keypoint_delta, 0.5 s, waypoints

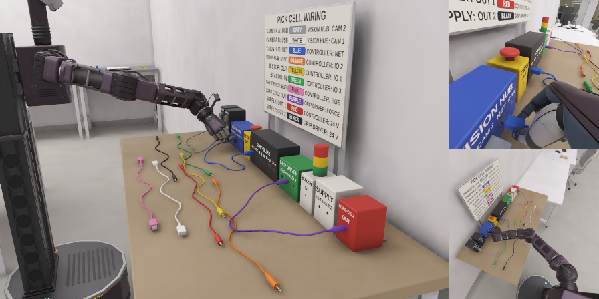R 12 372 1305, 54 82 17, 28 1 -96, 3, tips 11 29 104, 14 52 106, 6 38 53, -9 36 47, -18 35 43. Base. Camera 417, -1 30 95, 100 2 0

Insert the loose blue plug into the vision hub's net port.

R509501508503499496499500504t505525489i505472486m500500500r500499501l500500500 B500500500
